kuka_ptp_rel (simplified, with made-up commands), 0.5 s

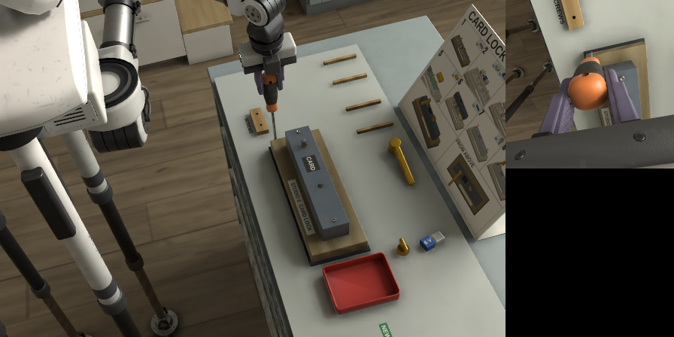R joints -83 105 73 131 69 96 39, 564 94 1056, -1 6 -100, 100 0 -1, 32. Torso joints 666. Base. Camera 374 -912 2013, 8 64 -77, 97 -24 -10

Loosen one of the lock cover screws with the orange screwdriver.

PTP_REL {A1 -0.57, A2 -0.68, A3 -1.79, A4 -1.07, A5 -2.23, A6 0.07, A7 0.94}
GRIP(23.0)
